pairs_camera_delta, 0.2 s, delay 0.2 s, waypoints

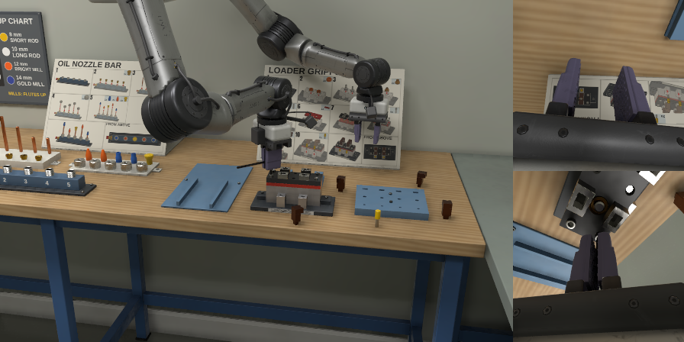R 36 -19 1348, 0 94 35, 50 30 -81, 5. L 297 -91 1499, 0 94 35, -95 -11 30, 38. Base. Camera 573, 0 -93 -36

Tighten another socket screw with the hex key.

R: position x=+0 y=+3 z=+1 grip=-5 | L: position x=+0 y=+0 z=+0 | base forward=+0 left=+0 turn_left=+0.0
